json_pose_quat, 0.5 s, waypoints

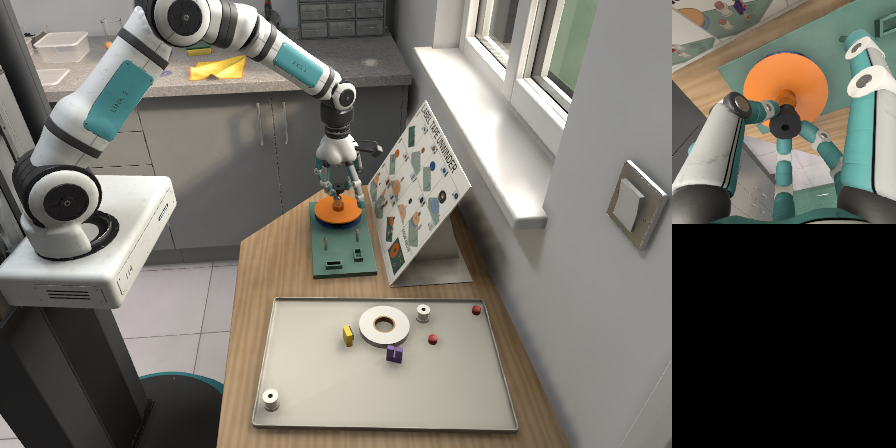R 513 389 115, 0 0 -100, -93 -36 0, 28, tips 0 -21 146, 89 -29 146, 14 19 146, -12 18 146, -100 -33 140. Base. Camera 590 -693 820, -6 79 -60, 100 6 -2
{"arm": {"position": [0.513, 0.389, 0.115], "rotation": [0.001, 0.824, -0.567, -0.001], "gripper": 0.028, "thumb": [0.000, -0.021, 0.146], "index": [0.089, -0.029, 0.146], "middle": [0.014, 0.019, 0.146], "ring": [-0.012, 0.018, 0.146], "little": [-0.100, -0.033, 0.140]}, "base": [0.000, 0.000, 0.000]}

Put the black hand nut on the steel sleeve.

{"arm": {"position": [0.513, 0.390, 0.113], "gripper": 0.013, "thumb": [0.000, -0.007, 0.139], "middle": [0.005, 0.008, 0.139], "ring": [-0.006, 0.006, 0.140]}}
